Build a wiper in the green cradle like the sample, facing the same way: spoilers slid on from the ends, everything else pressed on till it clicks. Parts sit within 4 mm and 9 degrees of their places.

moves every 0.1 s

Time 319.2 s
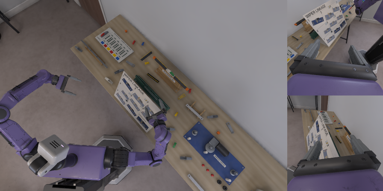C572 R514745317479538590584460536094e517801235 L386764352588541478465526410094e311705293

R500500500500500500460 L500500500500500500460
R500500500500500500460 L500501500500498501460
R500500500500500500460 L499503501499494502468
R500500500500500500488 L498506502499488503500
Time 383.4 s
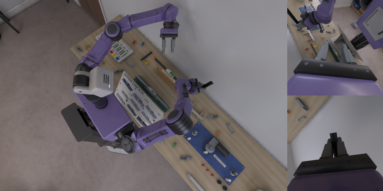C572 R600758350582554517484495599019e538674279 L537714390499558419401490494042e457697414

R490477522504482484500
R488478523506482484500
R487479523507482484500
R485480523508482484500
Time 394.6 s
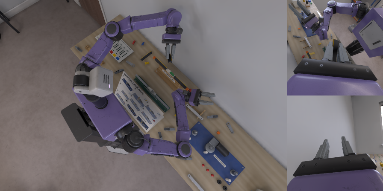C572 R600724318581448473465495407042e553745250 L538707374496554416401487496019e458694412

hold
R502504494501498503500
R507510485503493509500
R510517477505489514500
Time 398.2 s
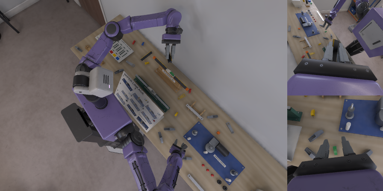C572 R562811262532576557588500452042e511701195 L537707374496555416401487496019e458694412

R488514495499498501500
hold
R498502499
hold
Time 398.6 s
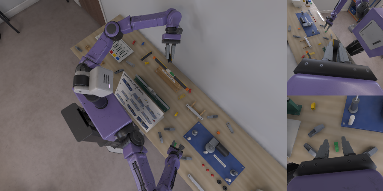C572 R560815260530577557588500453042e510704194 L537707374496554416401487496019e458694412

hold
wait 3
R500511501
R499523502
R499528502
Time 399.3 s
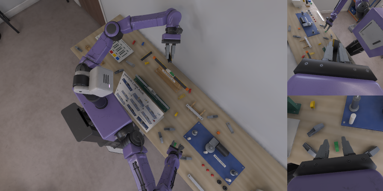C572 R559818261530577557588500453042e511707194 L537707374496554416401487496019e458694412

R500526501
R500519500
R499513500
hold
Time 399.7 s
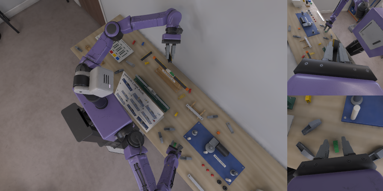C572 R559825261530577557588500453042e512714193 L537707374496555416401487496019e458694412

hold
hold
hold
R500500500500500500460
R500500500500500500460
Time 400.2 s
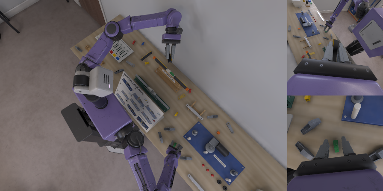C572 R559826261530577557588500453034e512715193 L537707374496554416401487496019e458694412

R500500500500500500466
hold
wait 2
R500489501 L493507503
R500477504501501499500 L484517507
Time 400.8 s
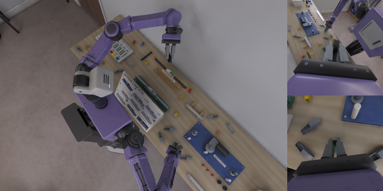C572 R559825261530577557588500453014e512714193 L537707374496555416401487496019e457694413

R501465519502505498500 L472530514
R503459535504510497500 L464540519500499500500
R509458549505514497500 L460548521502496499500
R514460554505515496500e495520496 L460551520503493499500
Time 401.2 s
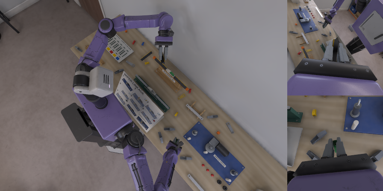C572 R560813270537574556584500445014e507712192 L527719379498555416401487494019e445699423

R520464556505515496500e510527501 L462553519505490498500
R523466556505514496500 L464554519506489499500
R525467557505512496500 L464555519507488499500
R525468557504510496500 L465555520506487499500
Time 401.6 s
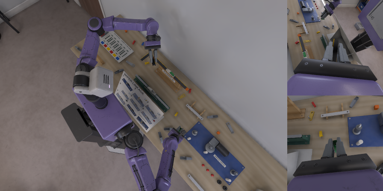C572 R567801289549569553574500432014e513720193 L514737386509560420402490481019e425706431

R525469558503504496500 L465555519506487499500
R524471560503497497500 L466556519506487499500
R522472561503490498500 L466556519507488500500
R520473562502486498500 L467557518507487500500
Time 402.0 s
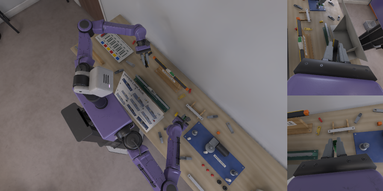C572 R575792309551566556574500433014e529724203 L503756392522565427406493465019e407713433

R517473563502484498500 L467558518507487500500
R514473564501482499500 L468558518506487500500
R508473565501480500500 L468558518506488501500
R502474565500479500500 L469559518506488501500
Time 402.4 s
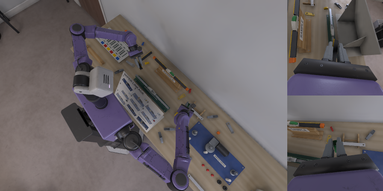C572 R580783330539565565586500449014e542723216 L492776398532570436413496451019e392719430

R491477563500478500500 L470559518507487501500
R481480559499477500500 L470559517507487501500
R468487550499476501500 L472557516506488501500
R458493540498476501500 L475554514505490501500
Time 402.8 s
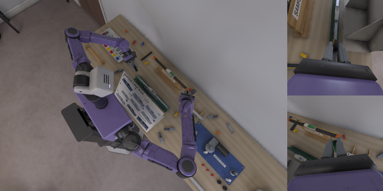C572 R575776351521565573596500473014e551719230 L482796404540575447421499439019e382723426

R451500529498476501500 L480545511504493501500
R448506520497476500500 L485535507
R447511512497476500500 L491522504
R448514507497476500500e505506512
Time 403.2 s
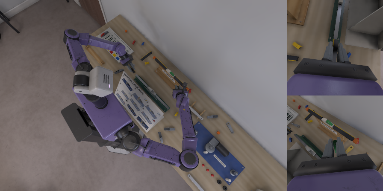C572 R558777359500568573600499500014e554717238 L476809407543577452425500434019e381725426

R450517503496476500500 Le502499501
R452519500496476500500
R454522499496476500500
R455523498496477500500
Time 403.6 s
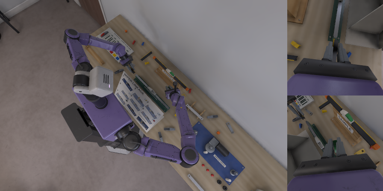C572 R542784359481571568596500528014e555720242 L476810407542577452425500434019e381724426

R458525498496477499500
R460527497496477498500
R464528497497477498500
R468528497497479498500
